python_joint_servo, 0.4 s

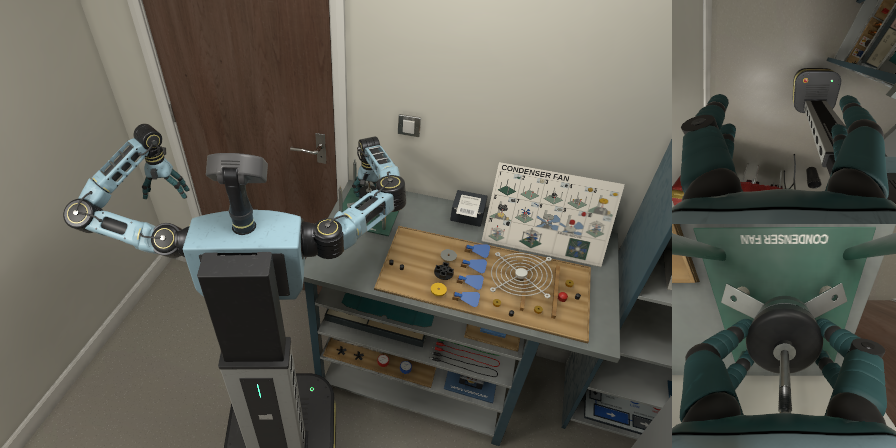R joints 94 51 -100 69 -86 84 126, 568 -374 102, 1 -1 -100, 32 95 0, 62, tips 19 -38 131, 19 40 131, -19 40 131, -19 -39 131. L joints 127 79 -91 120 -65 116 -43, 340 321 314, 0 0 -100, 0 -100 0, 112, tips 19 66 131, 19 -66 131, -19 -66 131, -19 66 131. Torso joints 726. Base. Camera -1043 -315 1457, 73 3 -69, 1 -100 -4
right.servo_j([1.635, 0.896, -1.739, 1.199, -1.502, 1.464, 2.193])
right.gripper.move(0.062)
right.move_thumb(0.019, -0.038, 0.131)
right.move_index(0.019, 0.040, 0.131)
right.move_middle(-0.019, 0.040, 0.131)
right.move_ring(-0.019, -0.039, 0.131)
left.servo_j([2.215, 1.385, -1.592, 2.102, -1.129, 2.023, -0.753])
left.gripper.move(0.112)
left.move_thumb(0.019, 0.066, 0.131)
left.move_index(0.019, -0.066, 0.131)
left.move_middle(-0.019, -0.066, 0.131)
left.move_ring(-0.019, 0.066, 0.131)
torso.move(0.726)
base.move(0.000, 0.000, 0.000)

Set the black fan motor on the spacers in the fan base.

right.servo_j([1.623, 0.900, -1.740, 1.208, -1.507, 1.449, 2.198])
right.gripper.move(0.047)
right.move_thumb(0.018, -0.012, 0.126)
right.move_index(0.021, -0.002, 0.118)
right.move_middle(-0.016, 0.000, 0.120)
right.move_ring(-0.017, 0.001, 0.119)
left.servo_j([2.216, 1.390, -1.592, 2.106, -1.129, 2.023, -0.753])
base.move(0.000, 0.000, -0.001)
